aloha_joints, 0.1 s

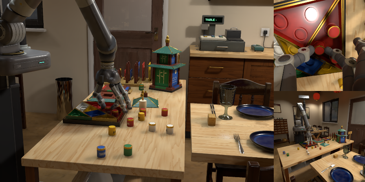R joints -17 36 12 120 -24 28 22, 472 209 56, 1 1 -100, 98 21 1, 25, tips 0 -25 175, 30 95 177, 0 23 178, -30 98 175. Torso joints 817. Base. Camera 1417 -949 515, -54 80 -25, 83 56 2
[-0.290, 0.637, 0.203, 2.086, -0.411, 0.497, 0.375, 0.16, 0.000, -0.025, 0.175, 0.030, 0.095, 0.177, 0.000, 0.023, 0.178, -0.030, 0.098, 0.175, 0.817, 0.000, 0.000, 0.000]

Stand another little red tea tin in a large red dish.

[-0.289, 0.635, 0.204, 2.087, -0.410, 0.500, 0.374, 0.18, 0.000, -0.027, 0.175, 0.030, 0.094, 0.177, 0.000, 0.025, 0.178, -0.030, 0.098, 0.175, 0.817, 0.000, 0.000, 0.000]
